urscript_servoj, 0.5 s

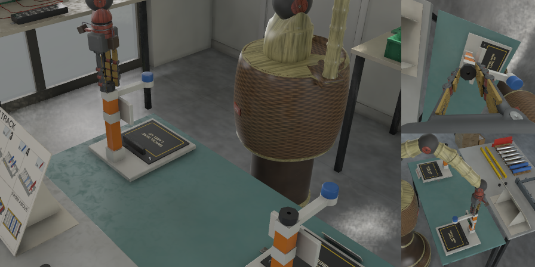R joints 3 21 31 83 0 45 -139, 638 -32 317, 0 0 -100, -69 -73 0, 40. Torso joints 356. Base. Camera 757 1409 1050, -24 -80 -55, -96 28 1
servoj([0.0542, 0.3620, 0.5457, 1.4492, -0.0020, 0.7795, -2.4347])
rq_move(179)
set_torso([0.356])
set_base([0.000, 0.000, 0.0000])

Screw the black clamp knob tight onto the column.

servoj([0.0547, 0.3620, 0.5461, 1.4487, 0.0000, 0.7783, -1.2926])
rq_move(198)
